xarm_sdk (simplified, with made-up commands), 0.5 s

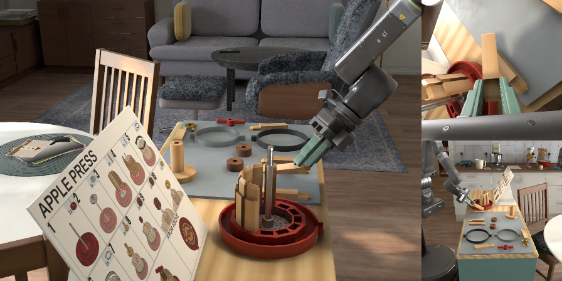R 505 51 93, 46 50 -74, -14 -77 -62, 23. Base. Camera 33 1027 561, 56 -75 -36, -80 -59 -1
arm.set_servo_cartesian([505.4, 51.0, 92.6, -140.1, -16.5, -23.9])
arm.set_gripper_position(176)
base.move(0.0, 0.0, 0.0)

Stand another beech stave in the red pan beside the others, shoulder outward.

arm.set_servo_cartesian([497.5, 77.0, 122.8, -139.5, 10.5, -39.2])
arm.set_gripper_position(0)
